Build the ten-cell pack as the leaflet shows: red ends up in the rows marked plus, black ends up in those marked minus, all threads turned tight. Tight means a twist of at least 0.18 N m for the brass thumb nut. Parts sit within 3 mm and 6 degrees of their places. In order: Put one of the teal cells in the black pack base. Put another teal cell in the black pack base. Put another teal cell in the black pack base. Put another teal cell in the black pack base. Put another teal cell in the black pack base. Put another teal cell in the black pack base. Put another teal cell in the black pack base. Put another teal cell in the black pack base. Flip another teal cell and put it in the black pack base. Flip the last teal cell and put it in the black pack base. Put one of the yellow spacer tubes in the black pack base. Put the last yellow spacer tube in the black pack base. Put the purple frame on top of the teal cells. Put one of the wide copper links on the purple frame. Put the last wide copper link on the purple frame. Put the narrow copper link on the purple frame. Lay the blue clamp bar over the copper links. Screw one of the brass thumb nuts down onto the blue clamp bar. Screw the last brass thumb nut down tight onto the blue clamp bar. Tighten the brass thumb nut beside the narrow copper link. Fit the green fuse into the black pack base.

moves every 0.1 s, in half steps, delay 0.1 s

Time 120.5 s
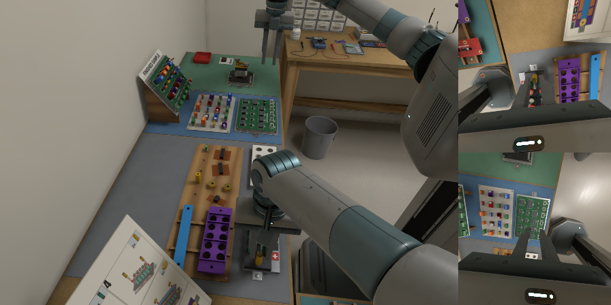C542 R539613500499600500600500490028e604564553 L523652333500600500400500509024e568564263

L466410559e459450555
L449448586e433456582
L436488606
L429512614
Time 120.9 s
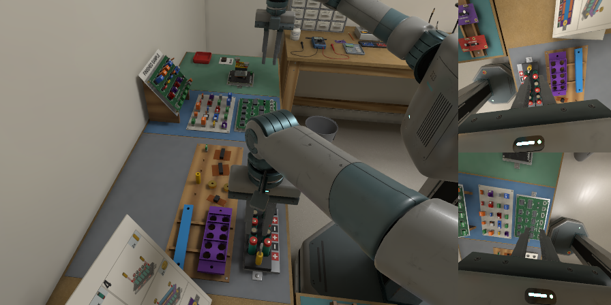C542 R539613500499600500600501490028e604564553 L518637340500600500400500509024e564555269

L429522619
L429526619
L429526619
L429528619
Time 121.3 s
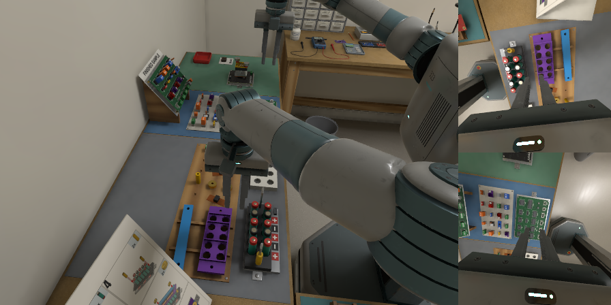C542 R539613500500600500600500490028e604564553 L506639359501600500400501509024e549553287

L429526619e436516631
L429528619e442524632
L428528616e448530634
L429530614e456538633
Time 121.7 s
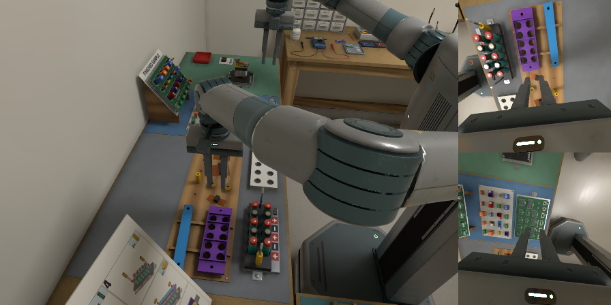C542 R539613500499600500600501490028e604564553 L495644378501600500400501509024e538556308

L437536605
L445544589
L461548563
L477546535
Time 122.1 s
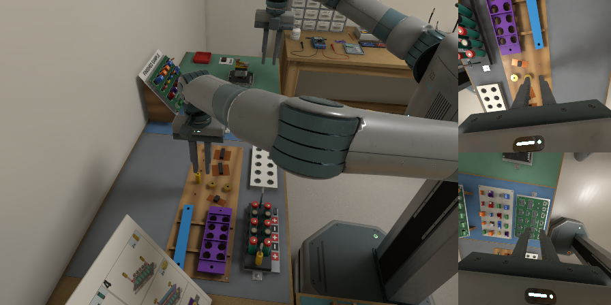C542 R539613500499600500600500490028e604564553 L484650396501600500400501509024e532562328

L490534515
hold
hold
hold
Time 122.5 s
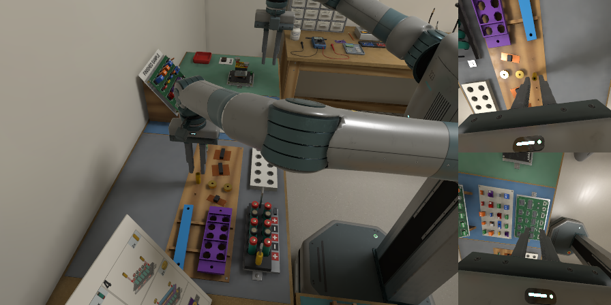C542 R539613500499600499600500490028e604564553 L481656401500600500400500509024e530567334

hold
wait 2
L503498495
hold
hold
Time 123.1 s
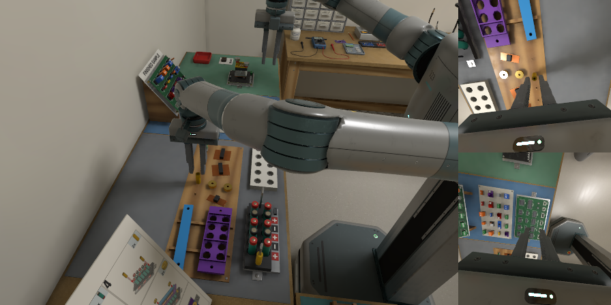C542 R539613500499600499600500490028e604564553 L481656401500600500400500509024e530567334

hold
hold
L502514496500502500500
L502530496
L503544495
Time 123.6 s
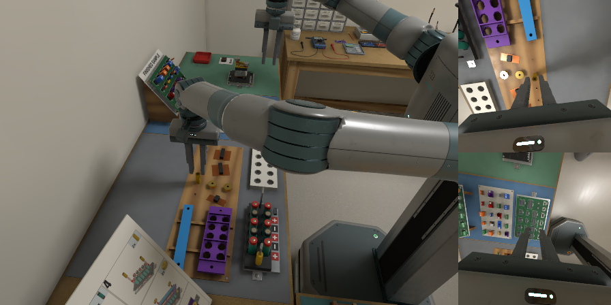C542 R539613500499600499600500490028e604564553 L481657400500600500400500509024e530567334

L502544496
L502532496
hold
hold
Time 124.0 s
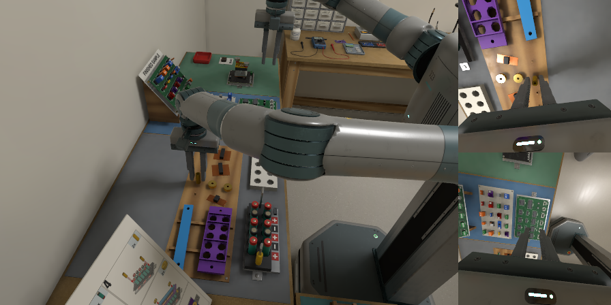C542 R539613500499600499600500490028e604564553 L481664400500600500400500510024e530571334

hold
hold
L501498498500500500476
hold
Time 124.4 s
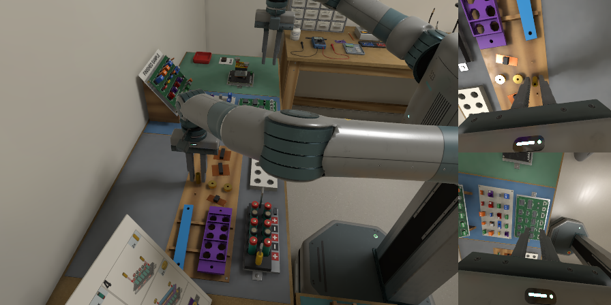C542 R539613500499600499600500490028e604564553 L481664400500600500400500510014e530572334

hold
hold
L503490499
L503474499
L507450495
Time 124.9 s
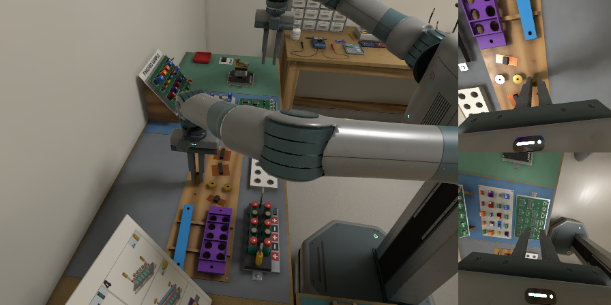C542 R539613500499600499600500490028e604564553 L481664400500600500400500510014e530572334

L517426489
L537412477
L564410462e521432441
L588418447
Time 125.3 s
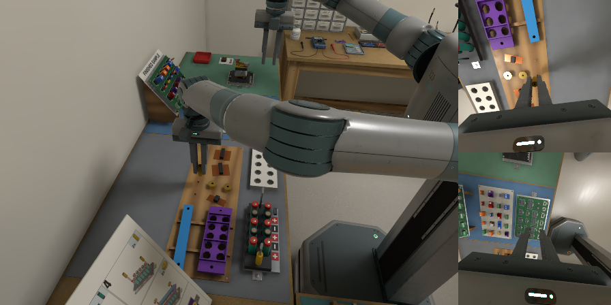C542 R539613500500600499600500490028e604564553 L485651398500600500400500510014e532562328

L604428438
L610436435
L614440432
L616442433e543454412
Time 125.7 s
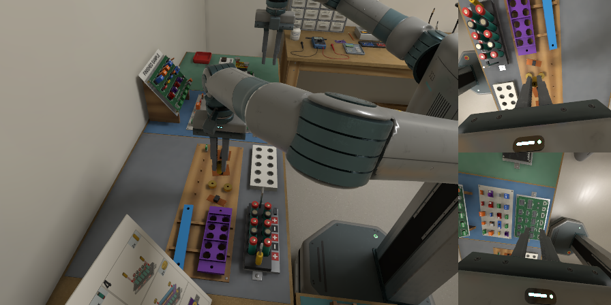C542 R539613500499600499600500490028e604564553 L502640388499600500400499510014e538552313

L616442433e548452415
L614454436
L607476440
L587502452
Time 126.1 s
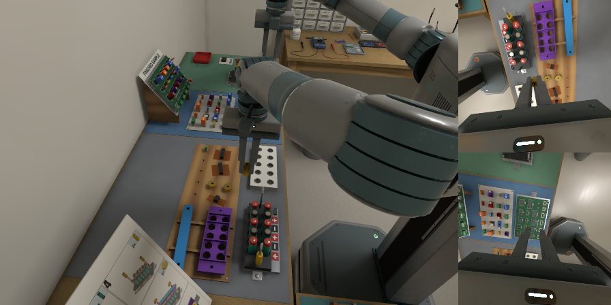C542 R539613500499600499600500490028e604564553 L520632378499600500400499510014e546545299

L557524467
L530530482
L514524491
hold
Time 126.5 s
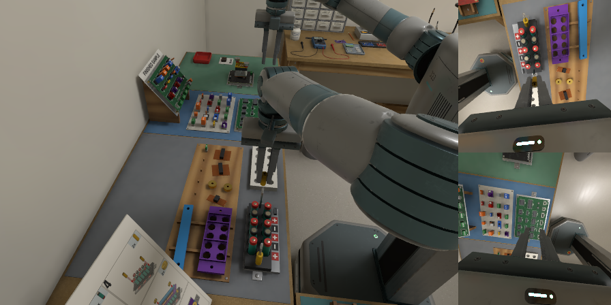C542 R539613500500600499600500490028e604564553 L527636374500600500400500510014e548547294

hold
hold
hold
L501502498499500502500
L500508496
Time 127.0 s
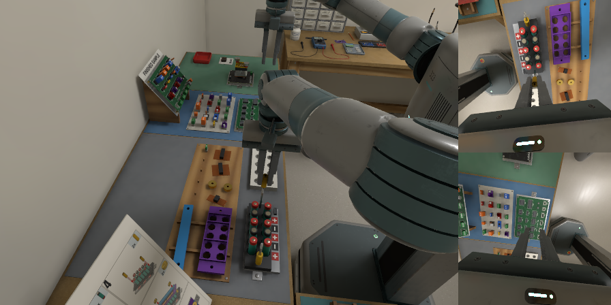C542 R539613500499600499600500490028e604564553 L527637374500600500400500510014e548547294

L502512496
L502514496
L501510498
hold
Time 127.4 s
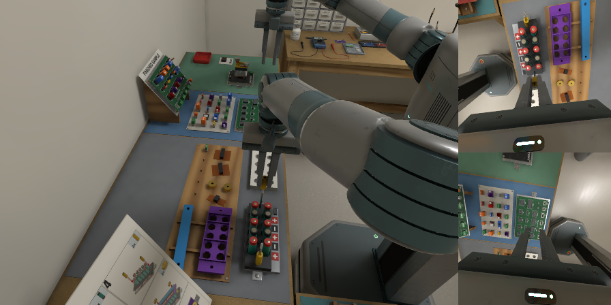C542 R539613500499600499600500490028e604564553 L527638373500600499400500510014e547548294

hold
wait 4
L502500501
hold
hold
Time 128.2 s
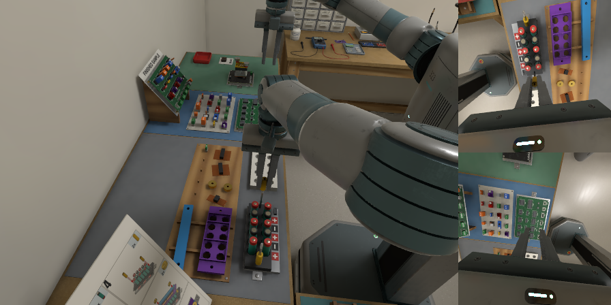C542 R539613500499600499600500490028e604564553 L527639373500600499400500510014e547549294

L503498499
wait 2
L503514499
L503534499
L503562499e483526514
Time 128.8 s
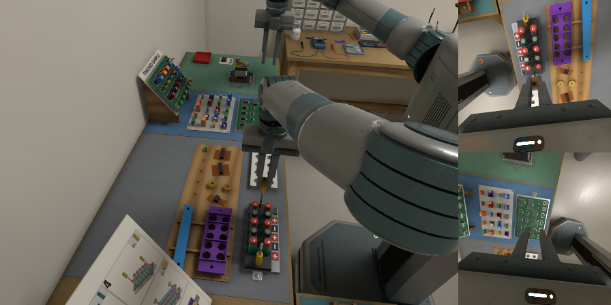C542 R539613500499600499600501490028e604564553 L527641373500600499400500510014e546550294

L501576498e481536515
L501578498
L503570499
L503552499
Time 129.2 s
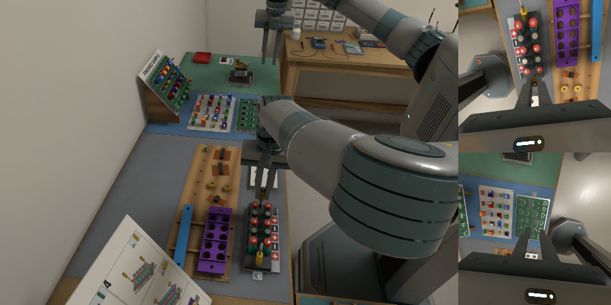C542 R539613500499600499600500490028e604564553 L527654373500600499400500510014e543556296

L503536499
L501524498
L501518498
L501512498
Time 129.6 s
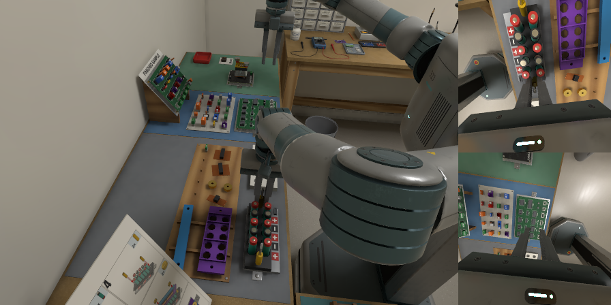C542 R539613500499600499600500490028e604564553 L527659373500600499400500510014e542559297

hold
hold
hold
L503500499500500500540
L503500499500500500540
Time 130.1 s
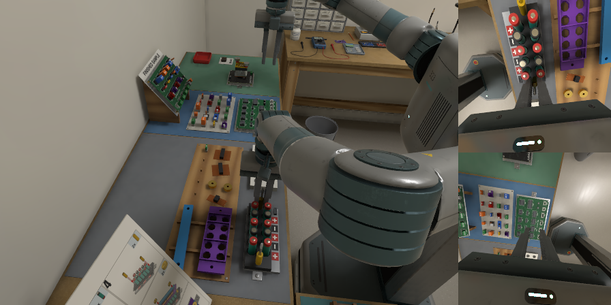C542 R539613500499600499600501490028e604564553 L527660373499600499400500510014e542559297

L503500499500500500540
L501498498500500500523
hold
hold
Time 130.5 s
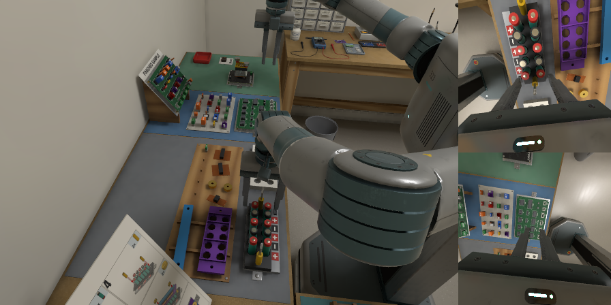C542 R539613500499600499600500490028e604564553 L527660373500600499400500510076e542560297

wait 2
L503482499
L503464499
L502438501
L501418498e516454495
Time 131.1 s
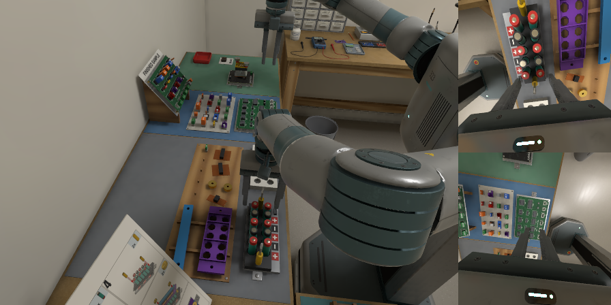C542 R539613500499600499600500490028e604564553 L527657373500600499400500510076e543557296

L492398493
L483394484
L458424464
L433470443
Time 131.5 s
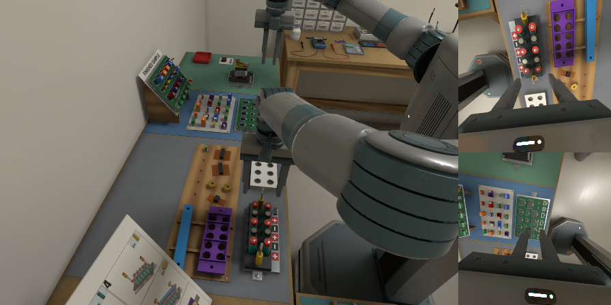C542 R539613500499600499600500490028e604564553 L526644373499600499400499510076e546551294

L413514430
L407542425e503538474
L408556426
L414562428
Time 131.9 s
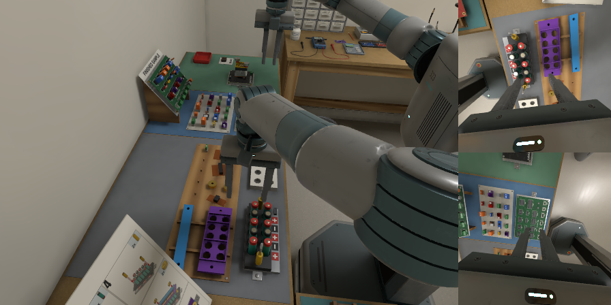C542 R539613500499600499600500490028e604564553 L511643362500600500400500510076e549555288

L423564436
L436568445
L456562463
L475552480
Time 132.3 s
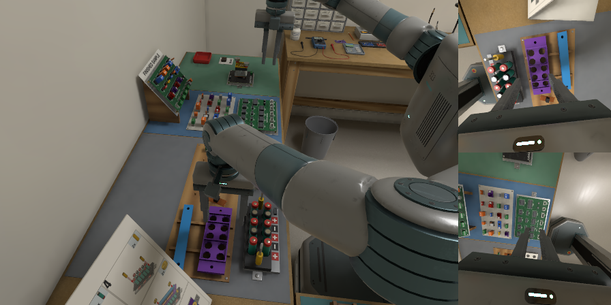C542 R539613500499600499600501490028e604564553 L500652352501600500400501510076e548560286

L490534490
hold
hold
hold
